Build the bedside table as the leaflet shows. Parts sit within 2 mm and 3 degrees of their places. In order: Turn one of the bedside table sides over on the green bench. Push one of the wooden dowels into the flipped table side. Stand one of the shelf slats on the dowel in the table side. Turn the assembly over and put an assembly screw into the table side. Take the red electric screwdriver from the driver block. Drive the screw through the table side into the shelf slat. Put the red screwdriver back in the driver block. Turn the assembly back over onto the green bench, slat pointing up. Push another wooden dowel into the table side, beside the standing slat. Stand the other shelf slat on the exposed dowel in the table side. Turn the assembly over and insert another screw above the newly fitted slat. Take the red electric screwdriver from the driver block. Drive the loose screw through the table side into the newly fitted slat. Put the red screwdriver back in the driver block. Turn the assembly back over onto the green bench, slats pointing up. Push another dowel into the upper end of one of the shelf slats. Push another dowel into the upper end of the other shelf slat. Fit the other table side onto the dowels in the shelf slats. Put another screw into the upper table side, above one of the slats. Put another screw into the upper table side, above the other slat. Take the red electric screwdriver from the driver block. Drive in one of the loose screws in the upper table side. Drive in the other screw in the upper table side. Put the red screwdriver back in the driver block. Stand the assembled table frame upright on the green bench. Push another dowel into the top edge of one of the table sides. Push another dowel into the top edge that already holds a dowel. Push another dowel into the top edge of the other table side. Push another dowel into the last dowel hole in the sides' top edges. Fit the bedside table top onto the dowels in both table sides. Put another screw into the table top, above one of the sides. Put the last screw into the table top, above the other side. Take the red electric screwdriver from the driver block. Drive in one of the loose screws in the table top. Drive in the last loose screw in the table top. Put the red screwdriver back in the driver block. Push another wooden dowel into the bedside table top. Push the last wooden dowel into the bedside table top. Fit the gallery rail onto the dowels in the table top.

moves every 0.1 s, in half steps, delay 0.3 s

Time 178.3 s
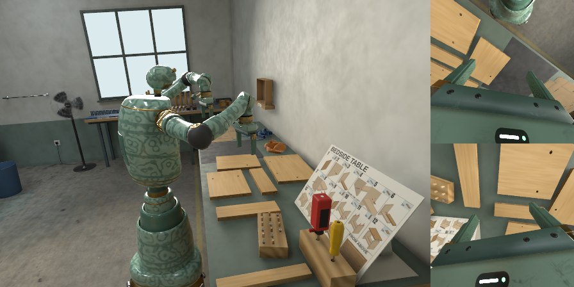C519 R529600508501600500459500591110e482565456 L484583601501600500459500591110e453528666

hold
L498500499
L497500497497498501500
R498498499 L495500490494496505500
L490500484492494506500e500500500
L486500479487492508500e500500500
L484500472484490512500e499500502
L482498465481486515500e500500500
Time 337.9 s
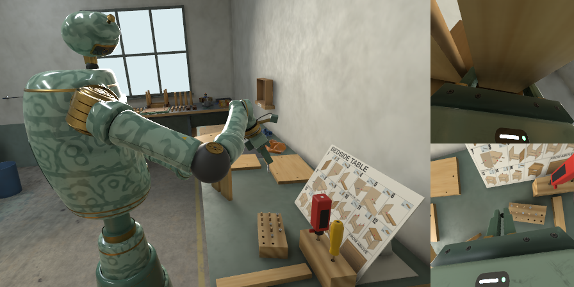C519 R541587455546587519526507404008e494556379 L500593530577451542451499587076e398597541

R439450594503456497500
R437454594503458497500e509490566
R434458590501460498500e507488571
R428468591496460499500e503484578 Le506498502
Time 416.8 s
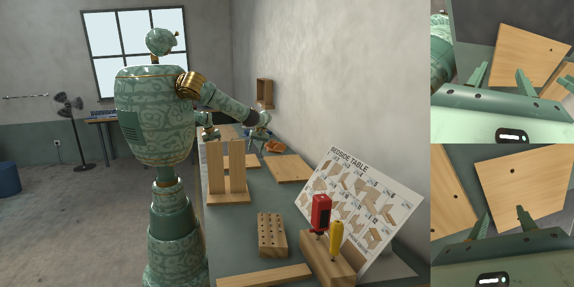C519 R553639600473596500404473497060e538570537 L495637603525597502597475504060e425572645

L499500502
hold
hold
R500500500
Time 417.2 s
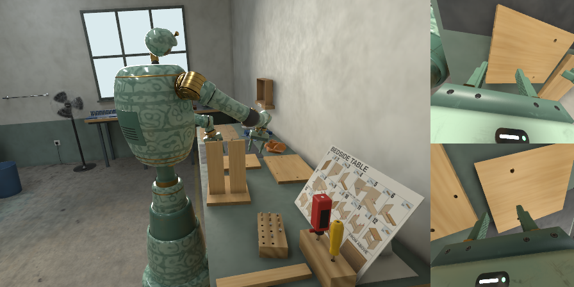C519 R553639601473596500404473497060e538570537 L498639599527596500596473503060e426574641

R501500503
hold
hold
hold
hold
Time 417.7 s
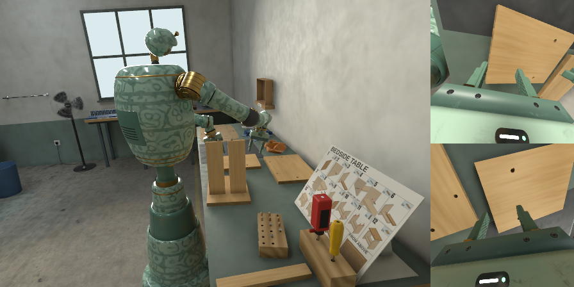C519 R554639601473596500404473498060e538570538 L498639599527596500596473503060e426575641

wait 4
R499514497 L500512500
R499528497 L500528500500502500500
R499538497 L501540498
R499542497 L501544498
R499538497 L504538499503500499500
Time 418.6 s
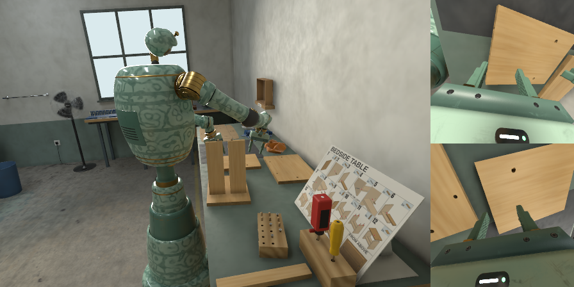C519 R553643600473596500404473498060e537571538 L498642599527596500596473502060e426576640

R496532499 L504530499
R494524498 L504522499
R492516500 L504516499
R489508501500500500500 L509510499
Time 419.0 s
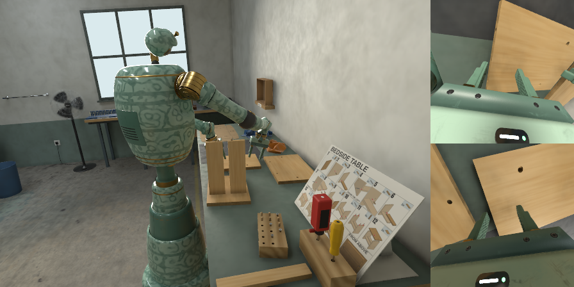C519 R553651600473596500404473497060e534573542 L499651599528596501596472502060e426579637

R483504501 L515504500
R479502500 L519500500
R473502498 L525498501
R473502500501500504500 L525498501
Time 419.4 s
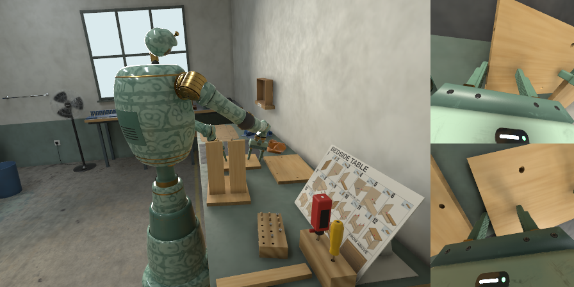C519 R551653600473596500404473498061e533575541 L500654599527596501596473502061e427579635

hold
hold
hold
R474488504 L523484501
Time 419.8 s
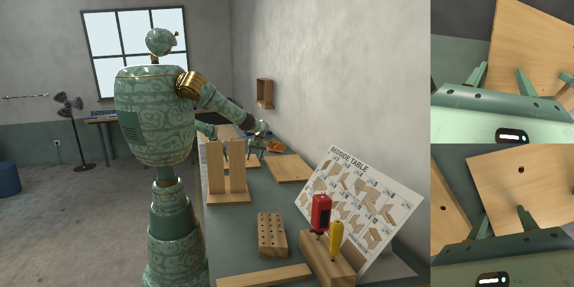C519 R551654599476597500403476499062e533575539 L500654599523597501597477502063e429579633

R474474504 L520468502
R471458506 L520448504
R467448506501500511500 L514436509499502489500
R459434510501506511500 L507424519499506489500
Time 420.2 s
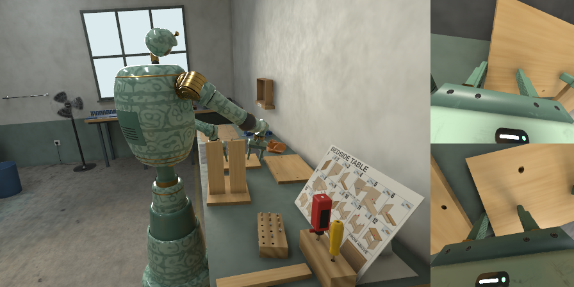C519 R552652599477597500403477499062e534575538 L501653599523597501597477502063e429579633

R452426514501510511500 L497414529501510490500
R444420518501510511500 L494410534501512490500
R442418518503510511500 L491410537499514489500
R442420518502512513500 L491410537499514489500
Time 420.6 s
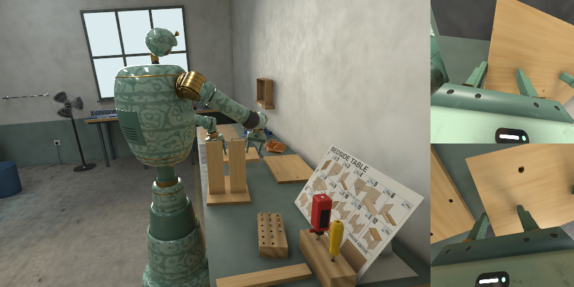C519 R549637601477597501403477503062e539570533 L498638602523597500597477498063e427573643

R442420519502512513500 L491410535499512489500
R442418519501510511500 L492410533500512492500
R442418519501510511500 L492410533500514492500
R440418519502512513500 L490410532499514489500
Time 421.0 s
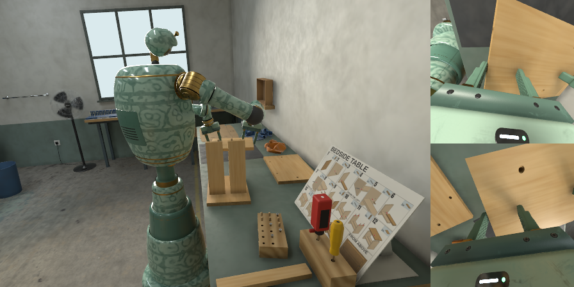C519 R542620604477597504404477513062e543564530 L492621610524597497596476488063e422563655

R442422519502510513500 L492416531499512489500
R452450514503506511500 L501444517499508489500
R464480508
hold
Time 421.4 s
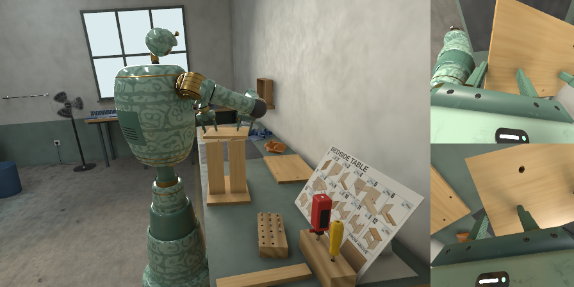C519 R536603606478597505405477522062e547556531 L486604617523597495595476479063e416551664

L518492495499500491500
hold
hold
hold
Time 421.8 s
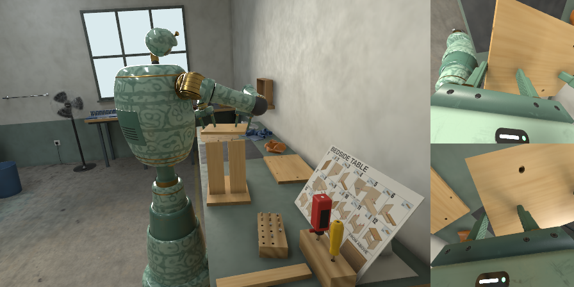C519 R535601606478597506405477523062e547555531 L486602618523597495595477478063e416550665

R461464511503504511500 L505458510499506489500
R448430517503508511500 L492424525499510489500
R441414521503512509500 L484410533497512491500
R437418522503514509500 L481416534499516491500
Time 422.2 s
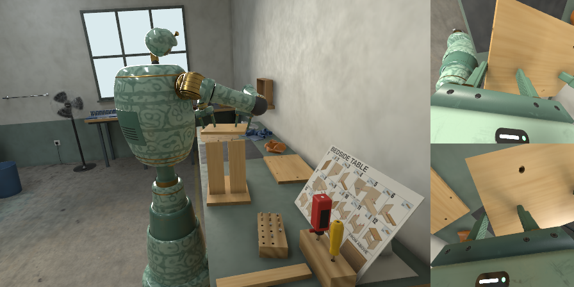C519 R534599607478597506406477525062e548553532 L485599619523597494594477476063e415548666

R432424523503516511500 L481422540499518491500
R428436523503518511500 L477434545499520491500
R422448528503518509500e496484532 L472448548499522491500
R418462529503520509500 L470460549497522491500
